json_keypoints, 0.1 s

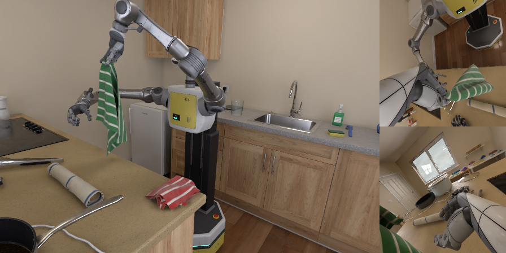R 670 -211 1090, 8 91 -41, 100 -9 0, 42, tips 14 21 134, 25 80 135, 6 80 136, -11 81 132. L 650 2 1373, 63 1 -77, 56 69 46, 0, tips 17 -43 135, 26 -54 136, 6 -52 136, -11 -52 132. Base. Camera 1231 890 1400, -77 -58 -28, -61 79 4
{"right": {"points": [660.9, -320.1, 1138.5, 639.2, -208.2, 1089.9, 701.4, -213.5, 1089.9], "thumb": [13.8, 21.5, 133.9], "index": [24.8, 80.0, 135.3], "middle": [6.3, 80.3, 135.6], "ring": [-11.1, 80.6, 131.7]}, "left": {"points": [574.0, 1.3, 1465.6, 655.5, 8.9, 1377.2, 644.3, -4.9, 1368.0], "thumb": [17.2, -43.0, 135.5], "index": [25.7, -54.1, 135.7], "middle": [6.2, -52.3, 136.1], "ring": [-11.2, -51.8, 131.7]}, "base": [0.0, 0.0, 0.000]}

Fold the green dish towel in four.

{"right": {"points": [661.1, -320.2, 1138.5, 639.2, -208.2, 1089.9, 701.6, -213.6, 1089.9], "thumb": [13.6, 22.2, 134.4], "index": [25.0, 79.8, 135.4], "middle": [6.3, 80.4, 135.6]}, "left": {"points": [569.6, 0.3, 1463.6, 653.6, 7.5, 1377.5, 640.8, -4.4, 1366.5], "thumb": [19.0, -60.2, 128.6], "index": [22.4, -43.0, 131.7], "middle": [5.9, -46.8, 133.2], "ring": [-11.2, -51.7, 131.7]}, "base": [-0.1, -0.1, 0.000]}
